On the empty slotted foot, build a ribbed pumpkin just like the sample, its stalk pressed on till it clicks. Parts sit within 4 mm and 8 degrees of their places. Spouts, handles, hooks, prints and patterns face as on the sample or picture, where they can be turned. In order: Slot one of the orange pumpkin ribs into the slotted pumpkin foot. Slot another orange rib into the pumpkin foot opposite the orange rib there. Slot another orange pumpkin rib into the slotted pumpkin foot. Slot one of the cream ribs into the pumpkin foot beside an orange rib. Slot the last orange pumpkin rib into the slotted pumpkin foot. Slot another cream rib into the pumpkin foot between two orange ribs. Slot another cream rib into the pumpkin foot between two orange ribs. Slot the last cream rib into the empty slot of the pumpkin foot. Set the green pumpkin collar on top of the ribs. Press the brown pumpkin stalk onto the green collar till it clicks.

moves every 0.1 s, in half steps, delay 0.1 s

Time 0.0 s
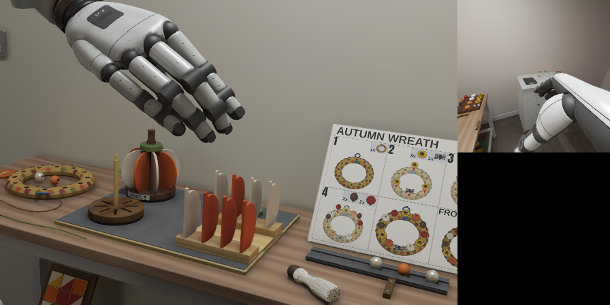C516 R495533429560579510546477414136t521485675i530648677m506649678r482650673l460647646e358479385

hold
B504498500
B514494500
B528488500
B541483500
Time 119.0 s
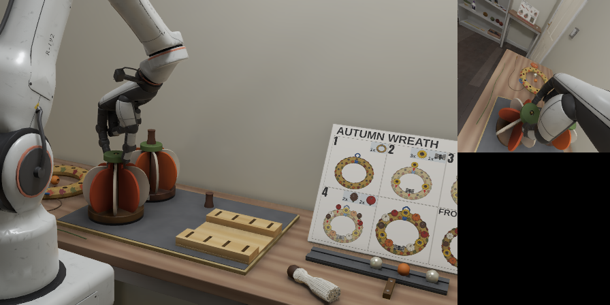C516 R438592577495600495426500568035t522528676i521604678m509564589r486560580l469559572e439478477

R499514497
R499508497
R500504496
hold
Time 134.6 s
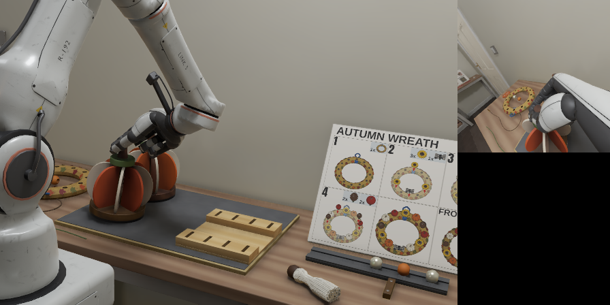C516 R438588577418558507508500600000t518561673i524575675m510564589r485561579l469560572e451482479

R501498498i500501500
Rt500499500i499502500
Rt501496500i500504500m500499502r500499501l500499501
Rt500495500i499504500
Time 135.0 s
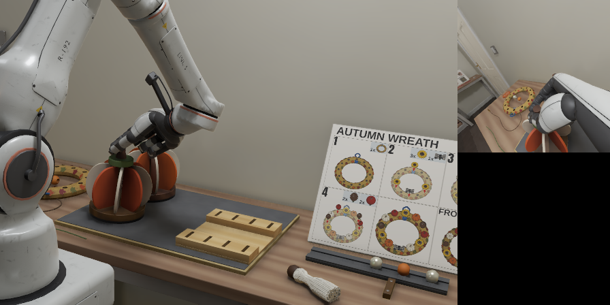C516 R438588577418558507508500600000t518558674i523578676m510564589r485561579l469559572e451482479

Rt502487501i499511501m500501505r500500504l500500504
Rt502484502i498512501m499499508r500498505l501500505
Rt503485502i498512501m499499506r501496507l501499504
Rt501494502i498507501m500496507r500498508l502496505
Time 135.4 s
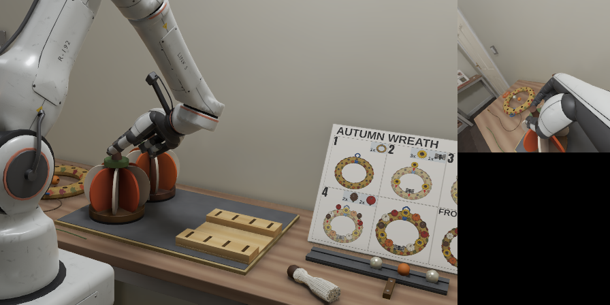C516 R438588577418557507508500600014t520543675i522593677m509563596r486559584l469559577e451482479

Rt500500501i499501501m500499507r500499506l501497505
Ri500495500m500500507r500501505l501499505
Rt500502500m500500503r500500503l500500503
Rm500501502l501500502
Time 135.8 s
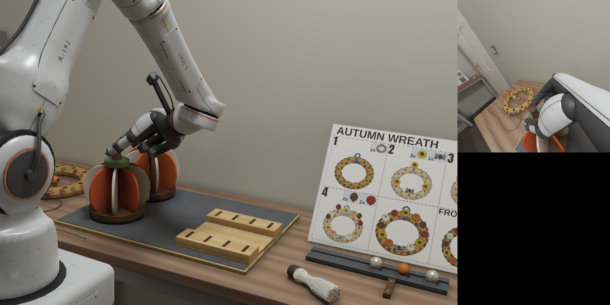C516 R438588577418557507508500600016t521540677i521594678m509561604r486557592l469556583e451482479

hold
hold
Rl500500501
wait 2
R506502502
R510506506t500503500i500497500
R509506506t500505500i500495500
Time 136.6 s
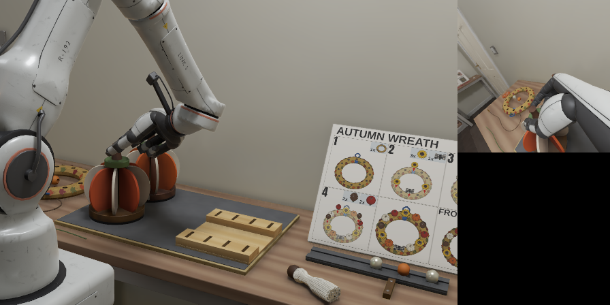C516 R439588577418558507508500600015t521541677i521592678m509562605r486557594l469555585e451482479

Rt500505500
Rt500505500i501495500
Rt500505500i501495500
Rt500505500i501495500
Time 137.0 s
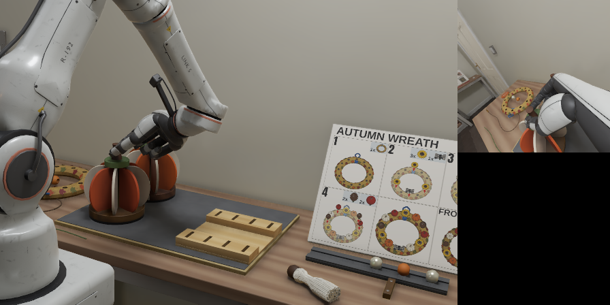C516 R440589578418557507508500600007t521546677i522588678m509562605r486557594l469555585e452483480

Rt500502499i500497499
Rt501507497i501492497m500500498r500500498l501500498
Rt501513495i502487495m500499495r500500496l501501496
Rt501515495i502485495r500500496
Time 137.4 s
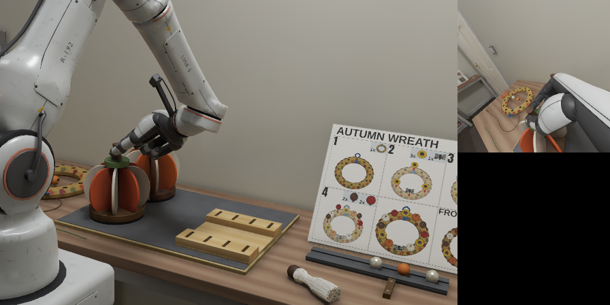C516 R440589578418557507508500600005t521548676i522586678m509562604r486557593l470555584e452483480

Rt501514496m500500495r500500496l501501496
Rm500500495r500500496l501501497
Rr500501496l501501497
Rm500500496r500501496l500501497
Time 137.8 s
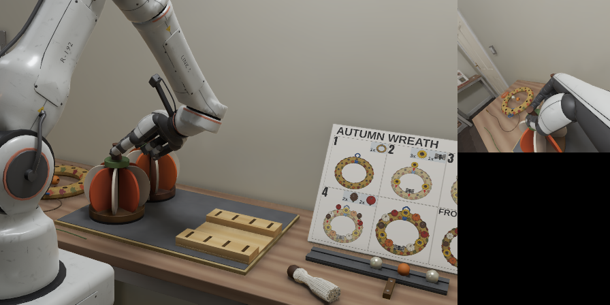C516 R440589578418558507508500600004t521549676i522585678m509562598r486557587l470557579e452483480

Rm500500496r500501496l500501497
hold
Rm500500496r499501496l500501497
hold
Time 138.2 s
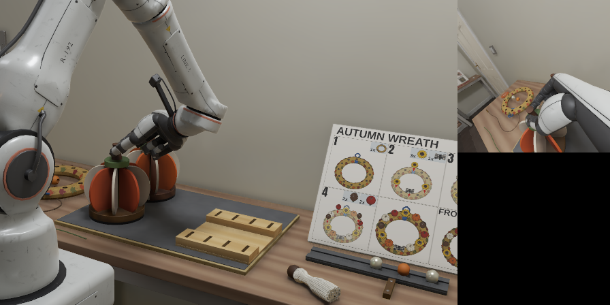C516 R440589578418558507508500600004t521549676i522585678m510562593r486558583l470558575e452483480

Rm500501497r499501497l500501497
Rm500502498r500502498
hold
Rt502517495i503483494r500502500
Rt503526491i505474490l500500501
R499500497t503529489i505471488
R497502497
R497504497l501500500
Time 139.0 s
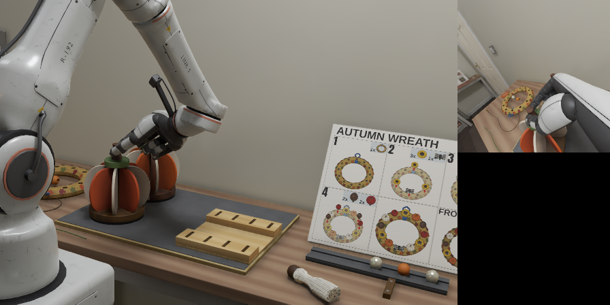C516 R439589578418557507508500600004t521550676i522585678m510564590r486561580l468559573e452483480

R497506497r500501499
R494510498m499500499
R494514498500500500500
R493518497
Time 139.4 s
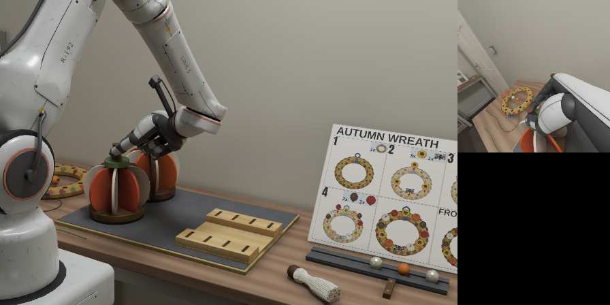C516 R439590578418557507509500600004t522550676i522584677m509564589r486561580l469560573e452483480

R493518497
R490518498
hold
hold
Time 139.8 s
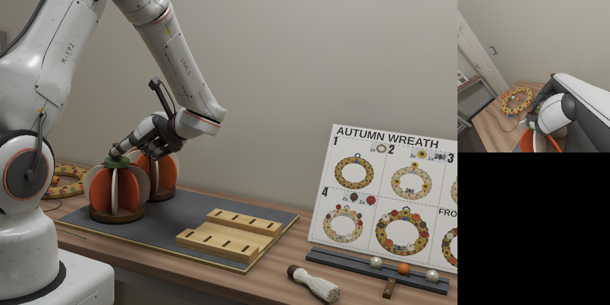C516 R439590579418557508509499600004t524549676i522584677m509564589r486562580l469560573e453484481

hold
R497508497
R500502496
R500496496
R500492496
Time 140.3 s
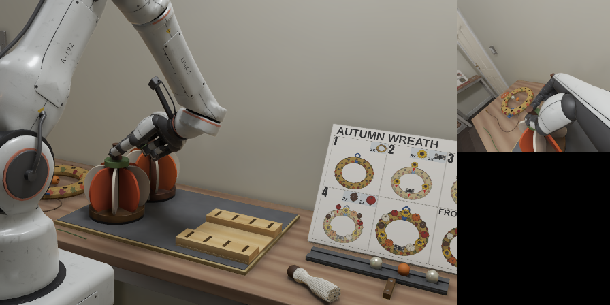C516 R439590579418557507509499600004t523549676i522584677m509564589r486562580l469560573e453484481

R500490496
R500488496
hold
Rt504529489
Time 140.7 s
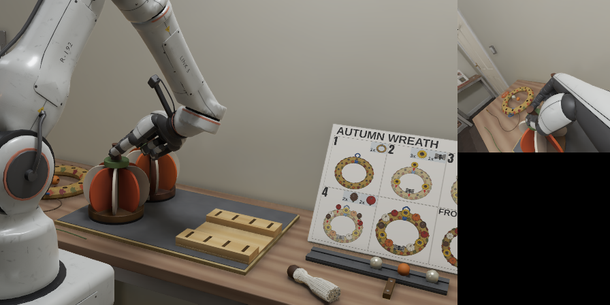C516 R439589578418557507508500600004t521550676i522584677m509564589r486562580l469560573e452483480

hold
hold
R503494499t507529489
hold
hold
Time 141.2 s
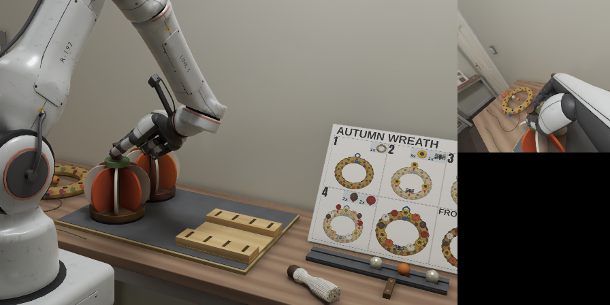C516 R439589578418557507508500600003t520550676i522584677m509564589r486562580l469560573e452483480

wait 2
R501496498t504515495i503485495
R501498498t500501500i500499500
R502498496t500499500i500501500
Rt500498500i500501500
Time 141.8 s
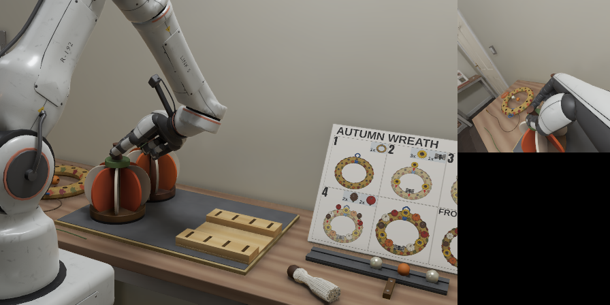C516 R439589579418557507509500600004t520549676i522586678m509564589r486562580l469560573e452483480

R500500496t500498499i500501499
Rt500497500i500501499
R502498496t500490501i499508500m500498506r500497504l501497503
R506492496t501489501i499512500m500499506r500498504l500498504
